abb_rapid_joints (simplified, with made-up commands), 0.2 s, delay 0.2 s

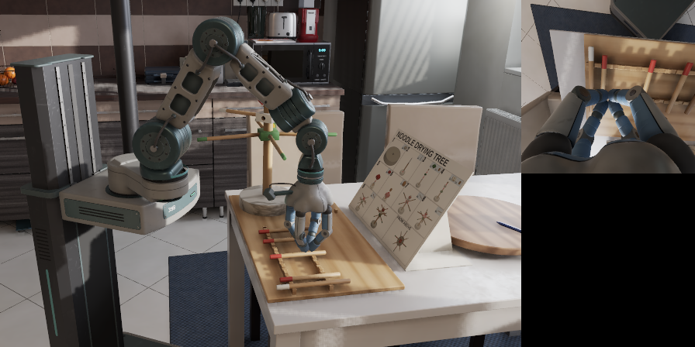R joints 30 -43 23 118 0 39 -69, 523 -6 865, 0 0 -100, 14 99 0, 5, tips 0 -12 158, 12 0 158, 0 12 158, -12 0 158. Torso joints 582. Base. Camera 816 -1086 1439, -34 88 -34, 93 36 1
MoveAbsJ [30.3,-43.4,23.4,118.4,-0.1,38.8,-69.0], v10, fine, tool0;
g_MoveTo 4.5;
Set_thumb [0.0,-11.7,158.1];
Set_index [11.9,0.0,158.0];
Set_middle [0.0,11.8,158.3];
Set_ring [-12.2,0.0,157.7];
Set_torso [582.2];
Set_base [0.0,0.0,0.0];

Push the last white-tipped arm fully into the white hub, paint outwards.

MoveAbsJ [30.8,-41.8,25.3,116.3,-0.1,39.1,-69.5], v80, fine, tool0;
g_MoveTo 27.1;
Set_thumb [0.0,-23.1,157.3];
Set_index [22.8,0.0,157.3];
Set_middle [0.0,23.0,157.4];
Set_ring [-23.1,0.0,157.7];
